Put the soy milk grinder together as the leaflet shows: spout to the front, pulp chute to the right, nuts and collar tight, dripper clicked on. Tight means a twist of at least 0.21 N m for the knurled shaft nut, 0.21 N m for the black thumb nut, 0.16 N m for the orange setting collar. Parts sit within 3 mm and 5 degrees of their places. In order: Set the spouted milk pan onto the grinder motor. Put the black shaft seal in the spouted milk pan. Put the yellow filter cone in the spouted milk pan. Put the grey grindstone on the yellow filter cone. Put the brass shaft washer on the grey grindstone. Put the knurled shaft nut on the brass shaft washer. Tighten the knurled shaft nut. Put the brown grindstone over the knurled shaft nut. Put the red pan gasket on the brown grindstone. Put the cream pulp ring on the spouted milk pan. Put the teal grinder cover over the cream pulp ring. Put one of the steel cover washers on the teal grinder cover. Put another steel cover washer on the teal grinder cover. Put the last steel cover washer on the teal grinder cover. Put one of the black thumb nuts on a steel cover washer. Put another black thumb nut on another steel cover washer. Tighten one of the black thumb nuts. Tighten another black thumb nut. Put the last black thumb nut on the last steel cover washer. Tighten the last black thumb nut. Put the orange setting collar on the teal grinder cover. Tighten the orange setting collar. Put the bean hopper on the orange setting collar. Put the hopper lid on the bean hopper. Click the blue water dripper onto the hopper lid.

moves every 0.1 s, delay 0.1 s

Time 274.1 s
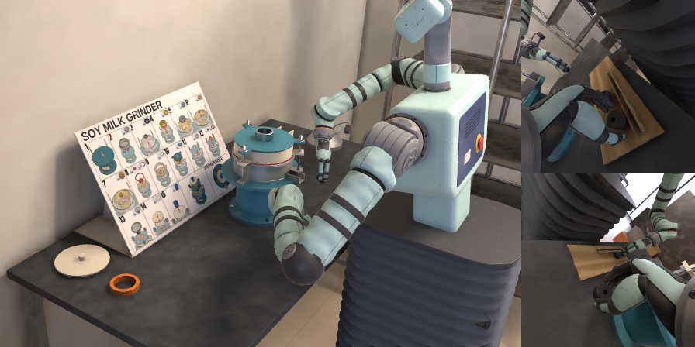C527 R558717674500600500486500401024t513520604i520556605m505557605e621645722 L538734603501600500453501412043t513489605i520433605m506433605e530685512

L501499500
Lt500497500i500503500m500503500
Lt500495500i500505500m500505500
Lt500495500
Lt500495500i500505500m500505500
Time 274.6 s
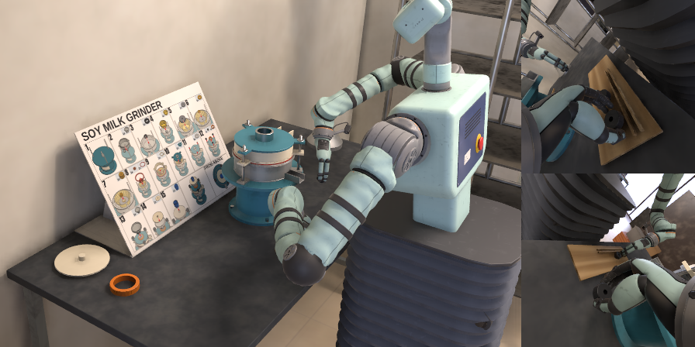C527 R558717674500600500486500401024t513520604i520556605m505557605e621645722 L538734603500600500453501412037t513486605i520436605m505436605e531685512

Lt500496500i500505500m500505500
Lt500496500m500505500
Lt500495500i500504500m500505500
Lt500500499i500504500m500499500
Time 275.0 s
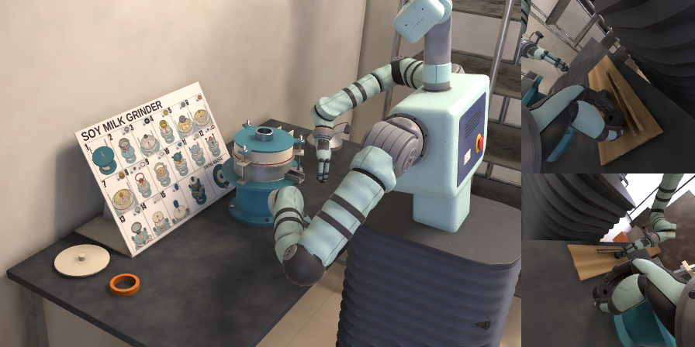C527 R558717674500600500486500401024t513520604i520556605m505557605e621645722 L538734603500600500453501412028t513482605i520441605m505441605e531685512

Li500505500m500499500
Lt500493499i500501500m500503499
Lt501486498i499503499m500506498
Lt501490499i500501499m500505499
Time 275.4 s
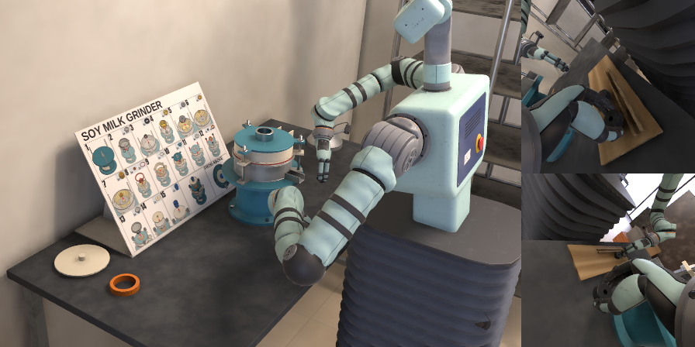C527 R558717674500600500486500401024t513520604i520556605m505557605e621645722 L538734603500600500453501412026t513481604i520443606m506442605e531685512

Lt501491498i499503499
Lt501490498i499505499m500506499
Ri498494499 Lt501489498m499507498
hold
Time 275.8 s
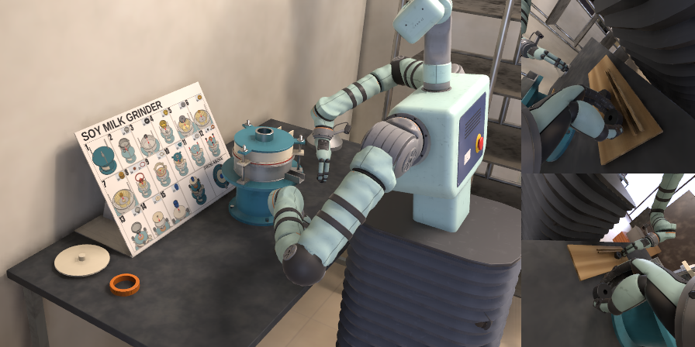C527 R559717674500600500486500401024t513520604i520556605m505557605e621645722 L538734603500600500453501412025t513479604i520442605m506442606e531685512

hold
R500485499 L499485500t501489497m500506498
R499470498500499500500 L496471501
R497459496 L488460503
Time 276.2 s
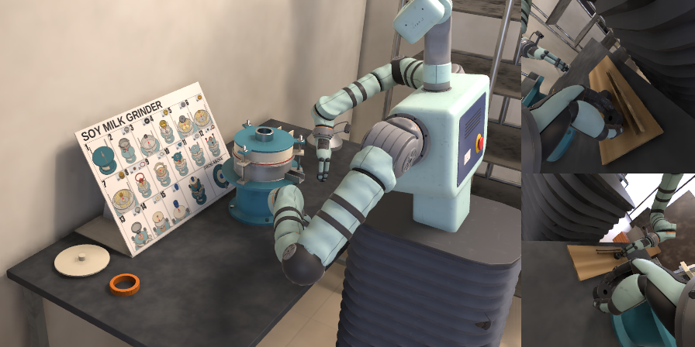C527 R558713674500600500487500401024t513520604i519557606m505557605e621641723 L538730604500600501453501412024t513479605i520443605m505442605e527682512

R495452495500498500500t501513497i500493498m500493498e497473502 L479452506t500487497i500506499m500507498
R491449492499497500500t501515496i499492497m500492497e491472500 L472450508t500486496i500507498m500508497
R487449489499497499500t501517496i499491497 L469450509t501484496
R483450486500496499500 L468450509i499507498e476471513
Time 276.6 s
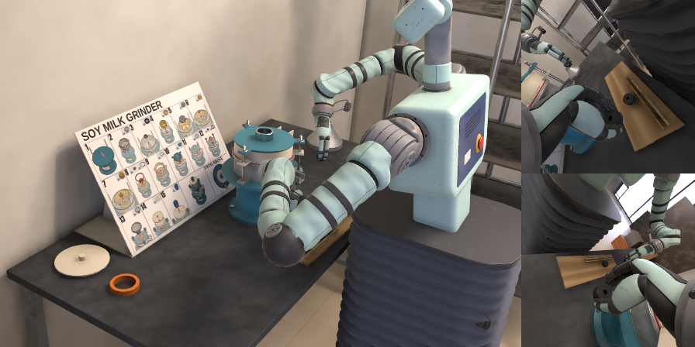C527 R555692671499600500490500401024t513520604i520556605m505557605e618629723 L527709606500600500453500412024t513479604i520443605m505442605e515669515

R480452484500495500500i499492498 L467450510e479472514
R477456482500495500500t502514496i499494498m500493497 L467451510e480471516
R475460480500495500500t502512497i499495499m500494498 L467453509t501487497i499505499e482472516
R476470481500495500500i499494499 L472459508t501485496i499506498e486477515
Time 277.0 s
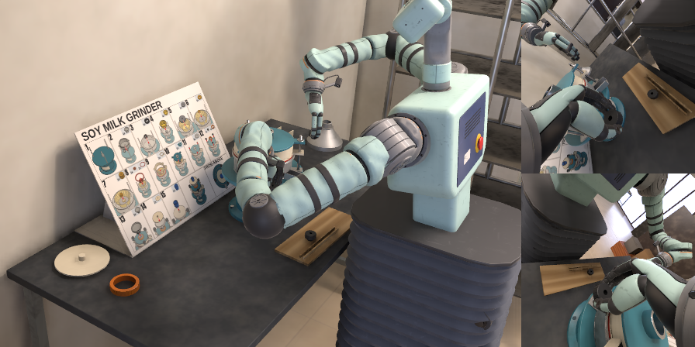C527 R545673664500600500497500400024t513520605i520556605m505557605e606621718 L512688610500600500453500412024t513479604i520443605m505442605e506656521

R480482483499495500500t501514497m500493498 L479467507t501484496
R488497489499496500500t501516496i499492498 L489481503i499507498
R495507496m500492497
R499506499t501514497i499493498m500493498 L501498500t501487497i499505499
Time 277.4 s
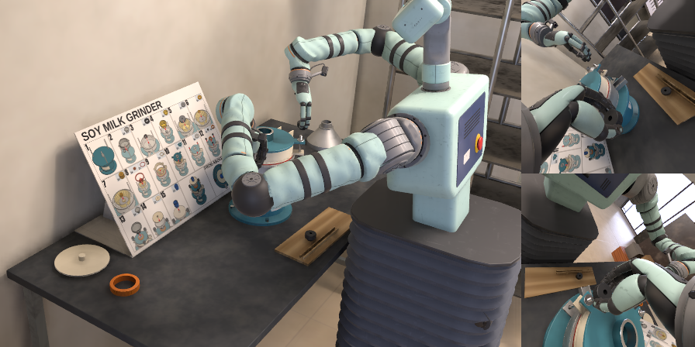C527 R538668658501600500504500400024t513520604i520556606m506557605e598620714 L504677612501600500453501412024t513479604i520443605m505442605e503651524

R501501499500500501500t501511497i499494498m500494498 Lt501490497i499504499m500506498
R502499500
hold
Lt501489498
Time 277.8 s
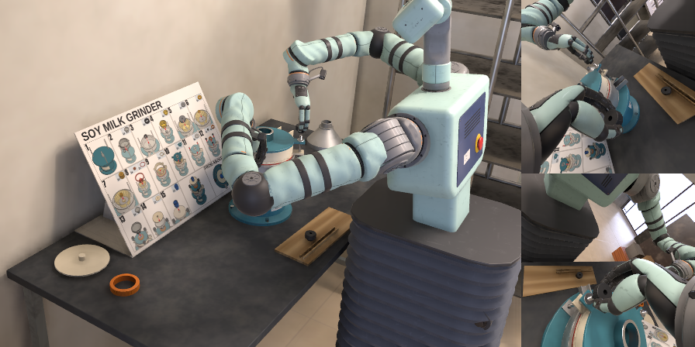C527 R537669658500600499504499400024t513520604i520556605m506557605e598621714 L504677613500600500453501412024t513480604i520443605m505442605e503651524

hold
hold
hold
R502499500
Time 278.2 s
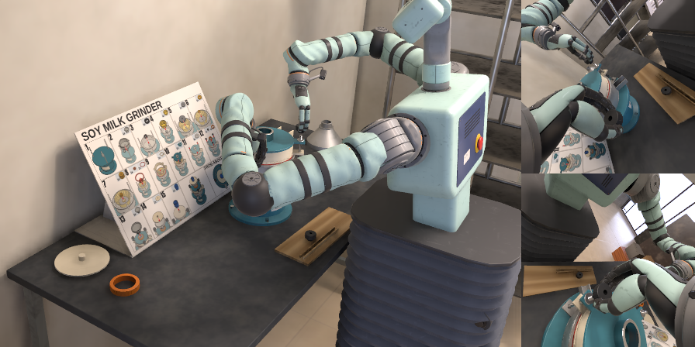C527 R538669658500600499504499400024t513520604i520556605m506557605e598621715 L504677613500600500453501412024t513480605i520443605m505442605e503651524

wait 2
R501501500
R501503501
R501505501
R501507500
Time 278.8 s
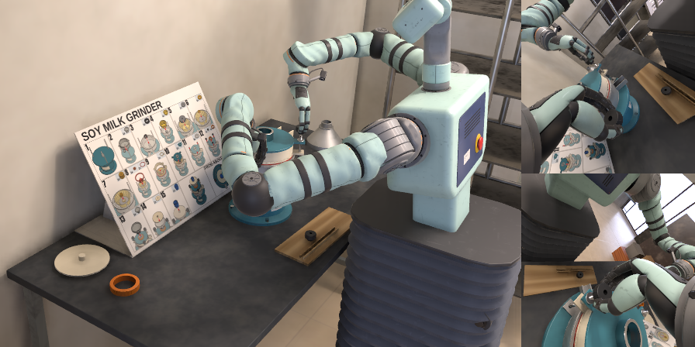C527 R538670658500600499504499400024t513520604i520556605m506557605e598622715 L504677613500600500453501412024t513480605i520443605m505442605e503651524

R501508499
R501507500
R502503500
hold
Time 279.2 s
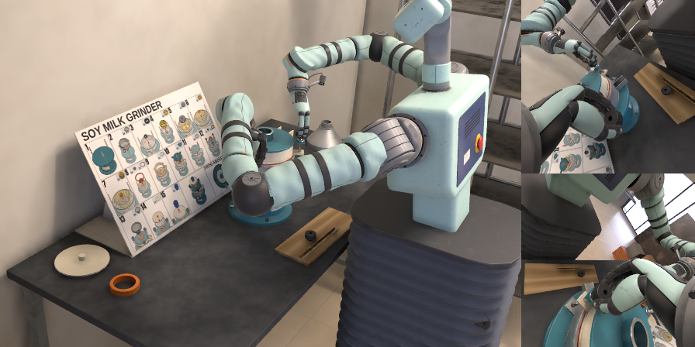C527 R538674658500600499504499400024t513520604i520556605m506557605e598624715 L504677613500600500453501412024t513480605i520443605m505442605e503651524

hold
Ri500495499 L500497503500491500500
Rt501514497i499494499m499494498 L499495506500481500500
Rt501516496i499493498m499493497 L498492509500474500500
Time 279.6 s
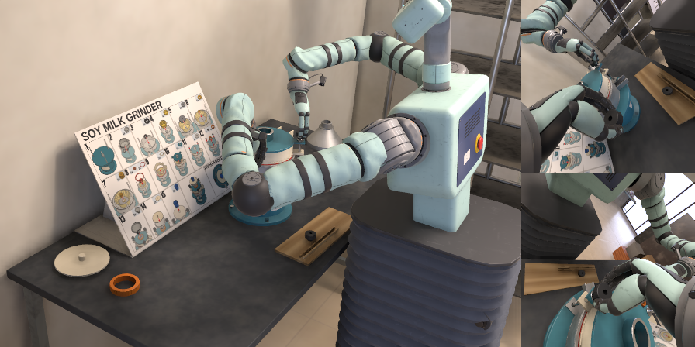C527 R538674658500600499504499400024t513520604i520556605m506557605e598624715 L504677613500600500462500408024t513480605i520443605m505442605e503650523

Rt501517496m499492497 L498490512500470500500t501488497m500507497
Rm500492497 L497489514500469501500t501486497i499505499
Rt501512498i499495499m500495499 L497489515500469501500t501485496i499506499m500508497e494492513
Rm500495498 L497488516500469500500t501484495i499507498e493493518
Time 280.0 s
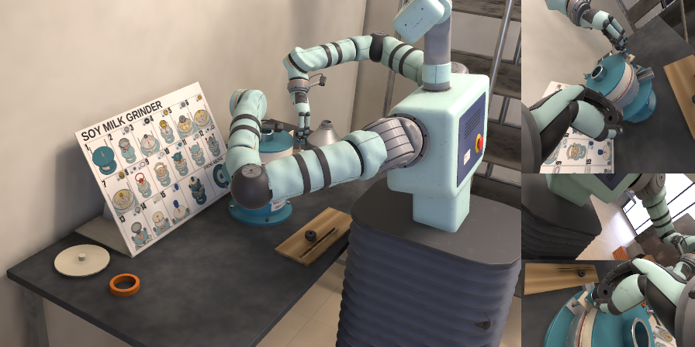C527 R538674658500600500504499400024t513520604i520556605m505557605e598624715 L502673619500600500506500400024t513479605i520443605m506443605e501645525

L496488516500468500500t501484496
Rt501514497m500493498 L496489516500468501500
Rt500512497m500494498 L497490516501468501500
Rt500514497 L497490516501468500500
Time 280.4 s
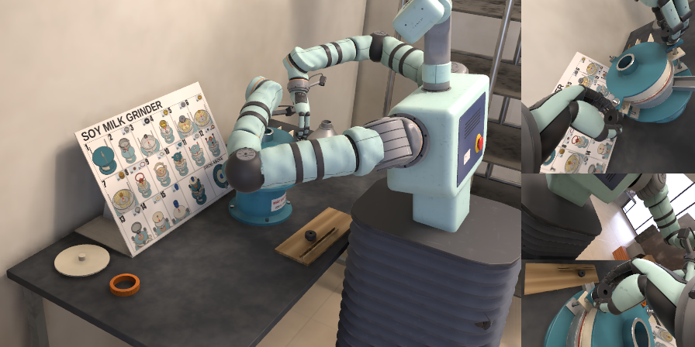C527 R538674658500600500504500400024t513520605i520556605m505557605e598624715 L500669626500600499552499415024t513479604i520443605m506443605e498639536

Rt501515496i499493498m500493497 L496490515500468500500
Rt501517495i499492498m500492497 L497492515500468500500
L497494515500469500500
L497497513500470501500
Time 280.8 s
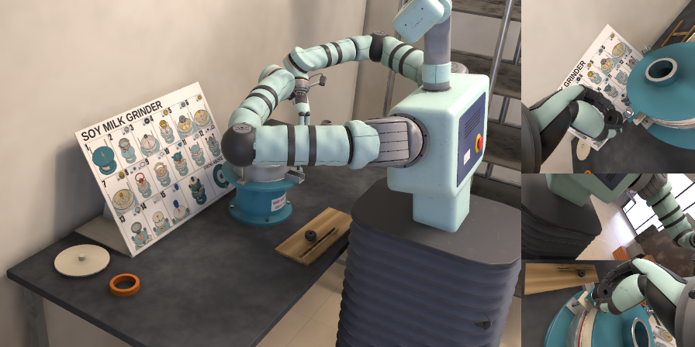C527 R538674658500600500504500400023t513520604i520556605m505557605e598624715 L498666633501600500586499449024t513479604i520443605m506443605e496630551

Rt501514497i499493499m500493498 L498501511500471501500
Rt501515496i499493498m500492497 L499506507500479500500
Rt501516496i499492498 L500509503500487500500
L501506500500494500500
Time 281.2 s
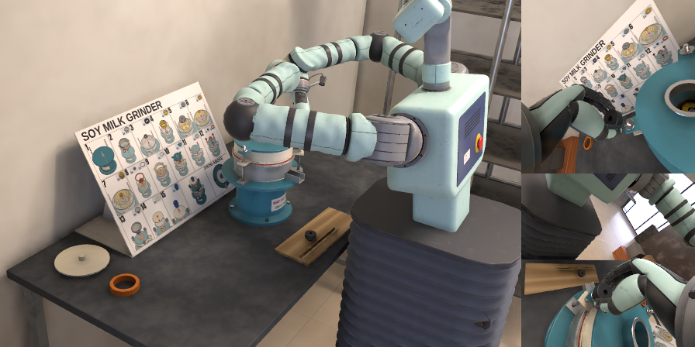C527 R538674658500600499504499400024t513520604i520556605m505557605e598624715 L496668637500600500599500483024t513479605i520443605m506443605e497625562

L501501499t501489497i500504499m499506498
hold
Rt500514497i499494498m500493498
Rt500511497i499495498m500494498 Lm500506498
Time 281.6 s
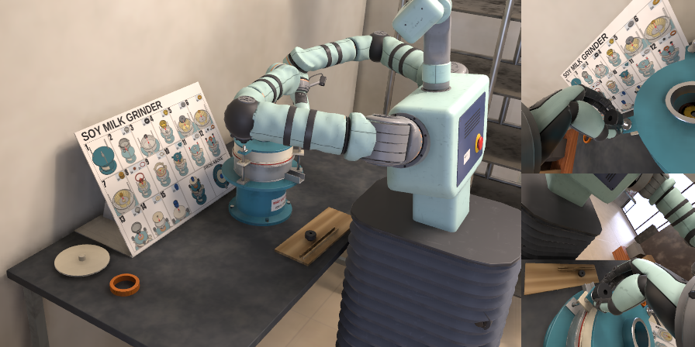C527 R538674658500600499504499400024t513520604i520556605m506557605e598624715 L496669637500600500599500486024t513479604i520443605m505443605e497625562

Rt500512497i499494498
Ri499495499 L502500500
L503501501
L502503501e500508503
Ri499494498 L501505500e500510502
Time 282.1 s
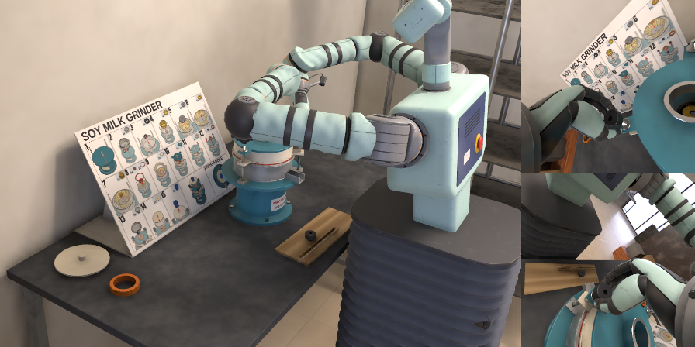C527 R538674658500600499504499400024t513520604i520556605m506557605e598624715 L497670638500600500599500486024t513479604i520443605m505443605e497626563

L501507499
Rt501514497m500493498 L501507499
Rt500512498i500495499m500494498 L501505499
L501502499
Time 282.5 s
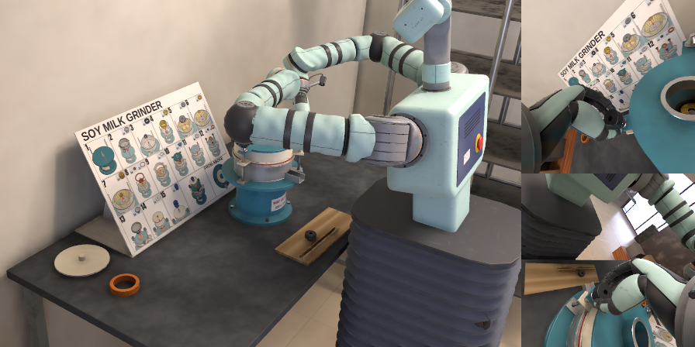C527 R538674658500600499504499400024t513520604i520556605m506557605e598624715 L497674638500600500599500486024t513479604i520443605m505443605e497629563

hold
Rt501513497i499494499m499493498
Rt501515496i499493498m499492497
R501499499500512500500t501517495i498492498 L502499500500512500500
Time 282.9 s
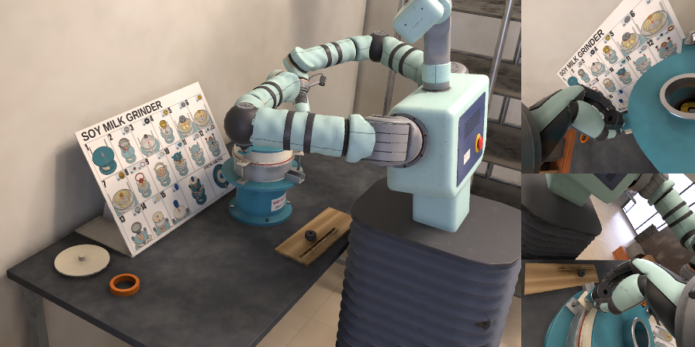C527 R538674658500600500504500400024t513520605i520556605m505557605e598624715 L497674638500600500599500486024t513479604i520443605m505443605e497629563

R500500500501535500500 L502499500500534500500
R500500500501550500500t501515496i499493498e527478509 L502499499500549499500
R500499500500555501500t501516496i499492498 L502499498500555500500t501487497i499505499m500508497
R500499501500553501500 L502499499501554500500t501486497i499507499m500509497
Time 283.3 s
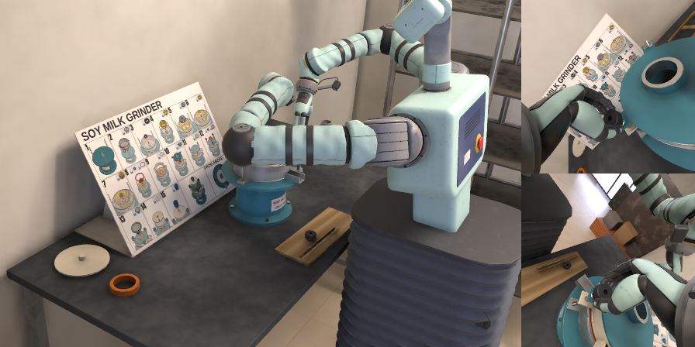C527 R538674658501600501442501419023t513520604i520556605m505557605e608615718 L497674637500600499571499429024t513478604i520443605m505442605e496640549

R500499501499549501500 L502499499501550500500t501486496m500510496
R500499501499547501500 L501499499501548500500i499508498
R501499501500549500500 L501499499500549499500
R500499501500551501500 L502499499500551499500
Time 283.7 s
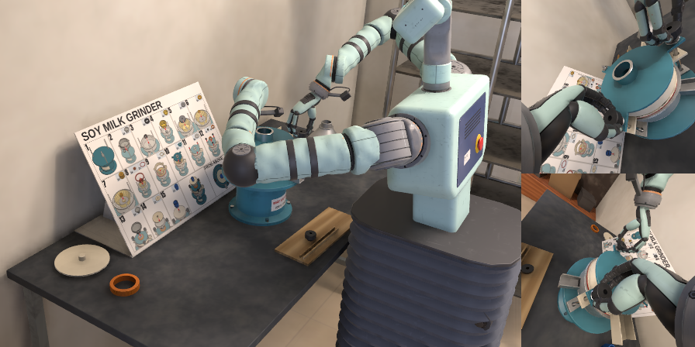C527 R538674658501600500402501480023t513521605i520556605m505557605e607605715 L497674637500600499503499400023t513478604i520443605m505442605e498645543

R500499501500553501500 L502498499501553499500
R500499501500555501500 L501498499500555500500
R500499501501556501500 L501498499500555500500
R501498501501552500500t500513497i499495499m500495499 L502498499500551500500t501489498i499505499m500507498
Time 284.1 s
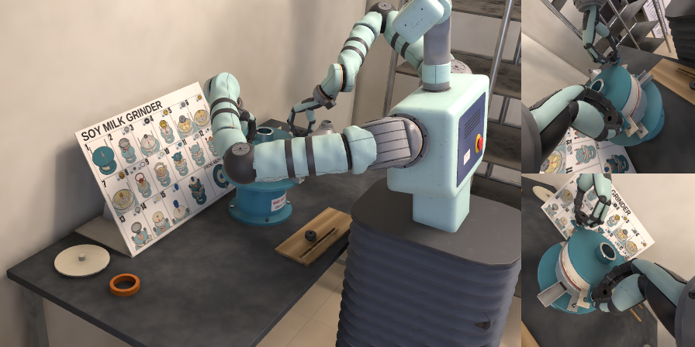C527 R537674658500600499418500558023t513519605i520555605m505556604e592597702 L497674637500600500429500430023t512479604i520444605m505442605e498646555

R502498501501536500500t500505499i500499500m500499500 L502498500500535500500t500496499i500502499m500502499
R502498501501518500500t501500500i500501500m500501500 L502498500500518501500t501500500i500499500m500499500
R502499501501509499500t501500500i500502500m500502500 L502498500500509501500t500501500i500498500m500498500
R502499500500502499500t501500500i500503500m500503500 L502498500499501500500t500501500i500498500m500498500
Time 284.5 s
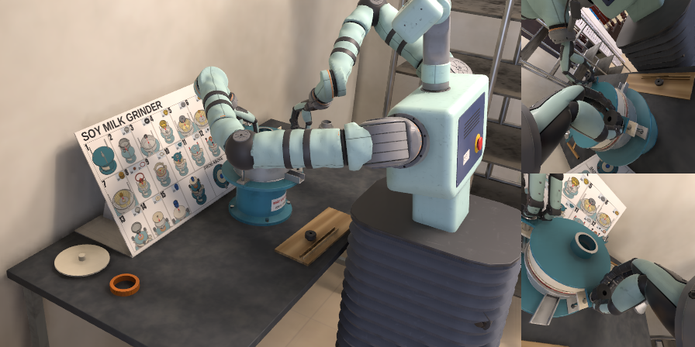C527 R537674659500600500444499583027t513517605i520556605m505557605e585591692 L497674637500600500408500460027t512481604i520443605m505441605e498644563

R501499500500480500500t501499500i500503500m500503500 L502499501499479500500t500501500i500497500m500497500
R501499500500457500500t501497500i500504500m500504500 L502499502500456501500t500502500i500497500e498513469
R502500500500447499500m500502500 L501498502500447501500m500499500
R502499500500445500500t500498499e543530543 L501498501501445500500i500498500
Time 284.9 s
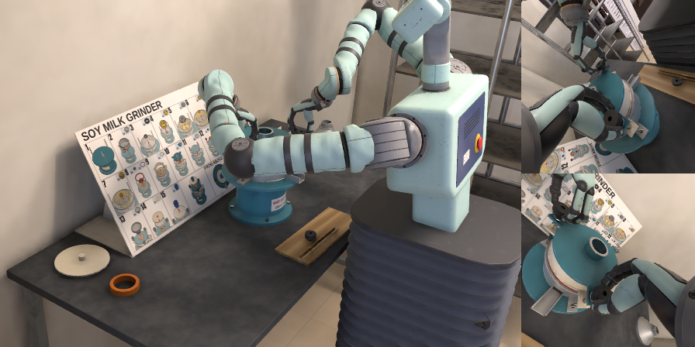C527 R537674658501600501410500544033t514515605i520560605m505561605e594600706 L497674637499600499441498419031t512483604i520439605m505438605e498647552

R502499500499445500500t499500500i500502500m500501500 L501498500501444500500
R502500500499445500500t499501500 L501498500501445500500m501500500
R502499500499448500500m500501500 L500498500501449500500m501499500e499491491
R501498500499452500500 L500498500501453500500
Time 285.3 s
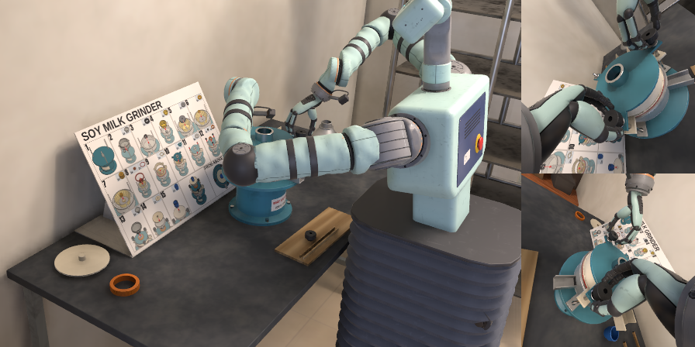C527 R538674658501600501406502465034t513515605i520562605m505562605e608607716 L497674637500600498519498402033t512483605i520438605m505438605e497643543

R499498500499452501500t499501500m500501500e504523508 L501499499501452500500
R499498499498450501500 L501499499501450501500i500499500
R501499499498447500500t500506500i500495500m500495500 L501498500500448501500t501495500i500504500m500504500
R501499499498445500500t500506500m500495500 L500498500500446500500
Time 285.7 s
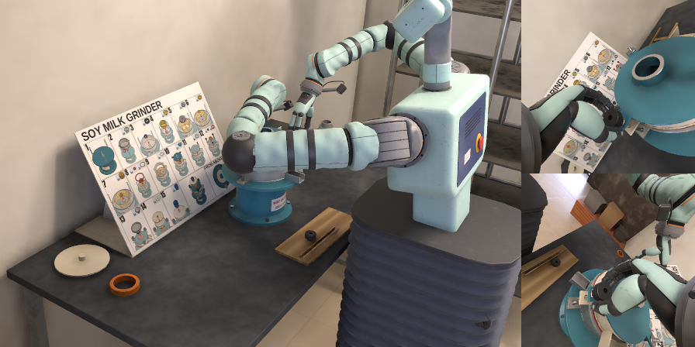C527 R538674659500600502456501410032t513517605i520561605m505562605e606618718 L497675637501600500581499442032t512483605i520438605m506438605e496637551

R501498498498454500500t500506500i500495500 L500497500500455501500t500495500m500504500
R501498498499471500500t500506500i499501500m500501500 L500497499499471502500t501500500i500504501m500504501
R501498498500498500500t500505499i499498500m500498500 L501497499499498501500t501500500m500504501
R500498498500530499500t500511497i499495499m500495499 L502498499499529500500i500505500m500505500
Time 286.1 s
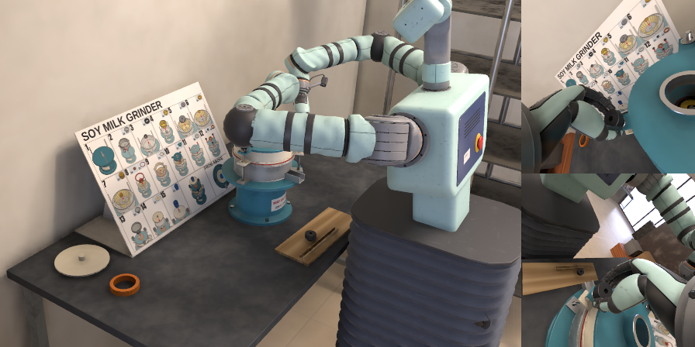C527 R537674658500600500496500400026t513521605i520560606m505560605e600624716 L496674638500600500598500478027t512482605i520443606m506443606e497630560

R500498499501549499500t500516495i499491498m500492497e526479509 L502499499500548499500i500505499m500500499
R500498499501554501500t501516495i499491498m500492497 L502499498500555499500t500492498m500504498
R500498499500553501500t501517495i499490497m500491497 L502499498501554500500t500486497i499506498m500507497
R500498500499549501500 L501499499501550500500t500482495i498510497m499511496
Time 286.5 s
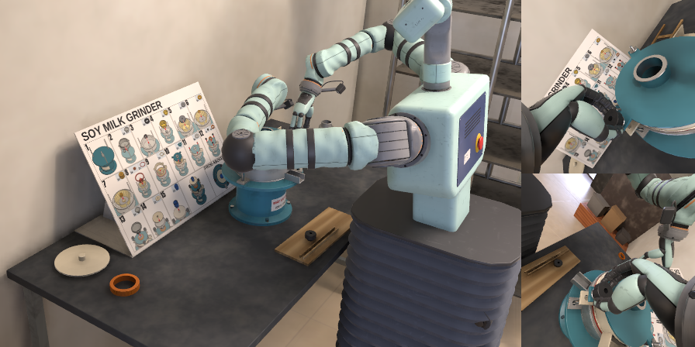C527 R538675658501600501427501432024t513522605i521558605m505558605e609612718 L497674637500600499555499417024t513480604i521444606m506442606e497641546

R500498500500547501500i498491498 L501498500501548500500t501484496
R500498500500548500500i498492498 L501499500501549500500
R500497500500551501500 L501498500501551499500e502514511
R500497501500554502500 L501498500500553499500t500484496
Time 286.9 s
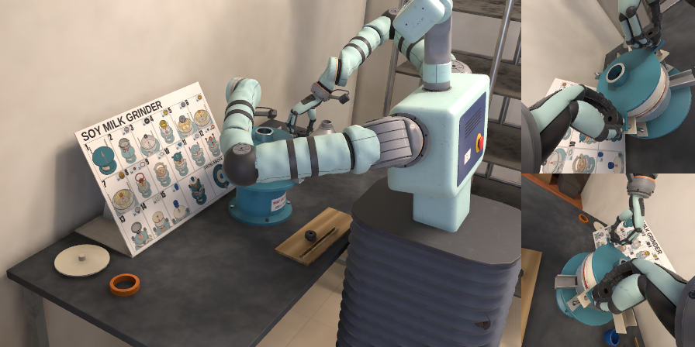C527 R538675658501600500400501499024t513521605i520558605m506558605e604605714 L497674637500600499484499401023t514480604i520445605m505443605e498646544

R499497501500555501500 L501498500500555500500
R499497501500556500500e457471458 L501498500501556500500
R500497501501552500500 L502498500501552499500
R501497501502532501500 L502498500500532499500
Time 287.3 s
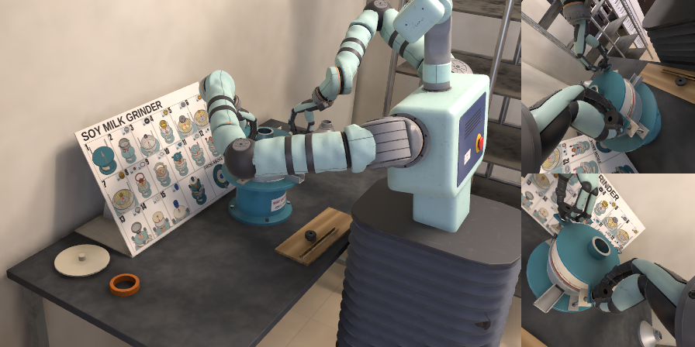C527 R537675658500600499430501572024t513520605i520556605m505557605e588594697 L497674637500600500417500444023t513480604i520445605m504444605e498645559

R501496501501512501500m500494498
Lt499486496i499507498m501508497
Lt498489497i499506498m501506498
R502499500500500500500 L502498501t498488497
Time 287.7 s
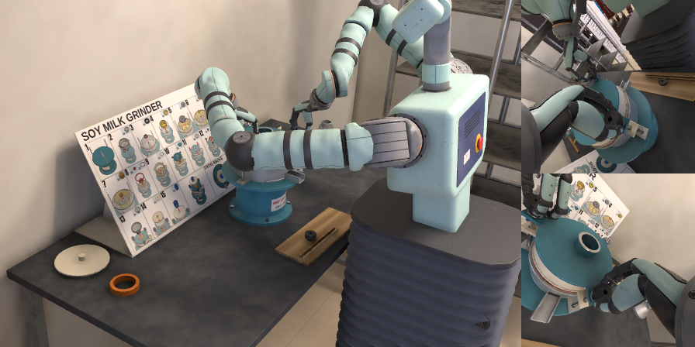C527 R537674658499600500438499578024t512520605i520556605m506557605e586592694 L497674637500600500412500452023t513480604i520445605m505444605e498645562

Lt499487497
Rt503520494
R501498501
R502499500
Rt503519495
hold
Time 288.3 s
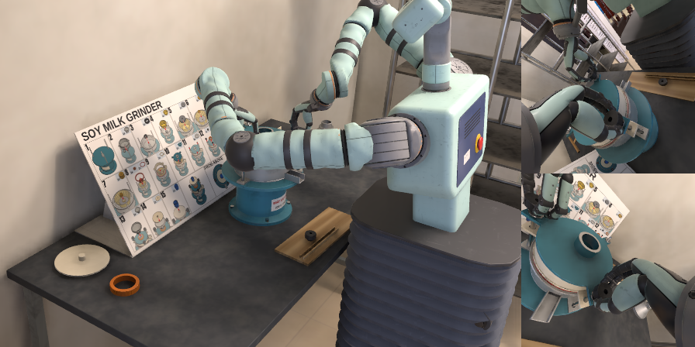C527 R537675658499600500438499578023t513521605i520557605m506557605e586592694 L497674637500600500412500452024t513481604i520445605m506444605e498645562

hold
R501498501t502517495i499493498 L502498501500501500500t499488497
R501497502500504500500t501508498i499497499m500497499 L502498501500504500500t500494499i500503499m500503499
R500497502500507500500t499500500i500501500m500501500 L502498501500507500500t500501500i500499500m500499500
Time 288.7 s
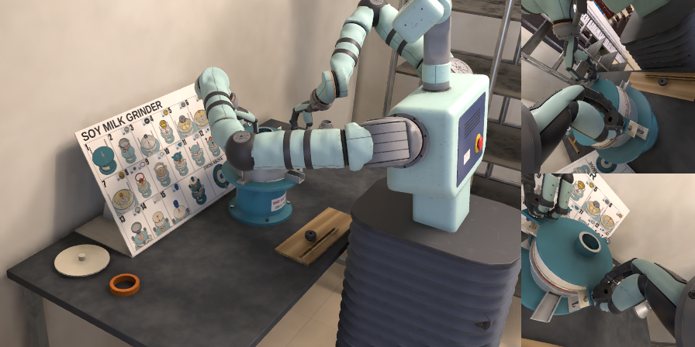C527 R537675658499600500440499580024t513520605i520557605m506557605e586592693 L497674637500600500411500454024t512481604i520445605m506444605e498644562

R500497502500507500500t500499500 L501498501500507500500
R501497501500502500500t500499500i500502500m500502500 L502498501500502500500t500501500i500498500m500498500
R501498500500480499500t501500500i500503500m500503500 L502498500500480501500t499502500i500498500m500498500
R501499500500457499500t500499499i500504500m500504500 L501499500500457501500t499503500i500497500m500496500
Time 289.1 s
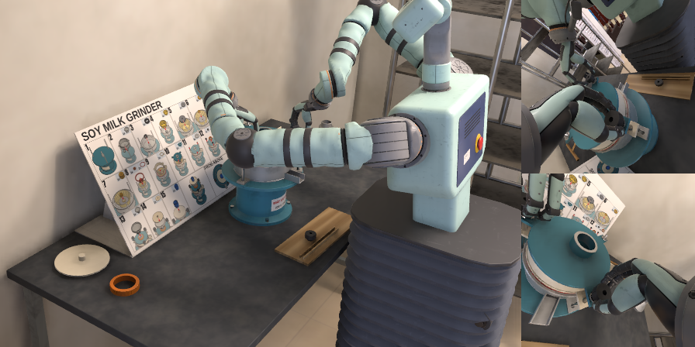C527 R537674658500600500434500575029t513517605i520559605m506559605e587593695 L497674637500600500414499448029t513484605i521443605m506442605e498645561

R502499500499447500500t500498499 L501499501500447500500i500496500m500496500
R502499501499445501500t499498499 L501498501501445500500t500501500i500496500
R502499501500445501500i500501500 L501498500501445500500m500498500
R502500500500445500500t500500501 L501498499501446500500t500499500
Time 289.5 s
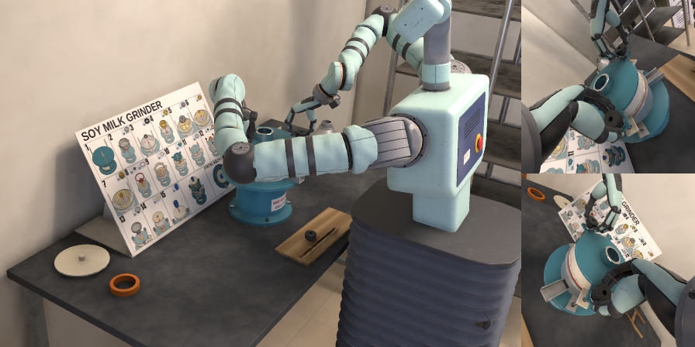C527 R537674658501600501400501504035t513515604i520562605m506562605e603605713 L497674638499600499479498402035t513485605i521439605m506438605e497644545

R502500499499448500500t500501500 L500499499501449500500e499491491
R500499499498452500500t500501500 L500498499501453500500t500499500i499499500
R499498500499452500500t500501500e504522508 L500498499501453500500
R500498500499450501500 L500499500500450500500
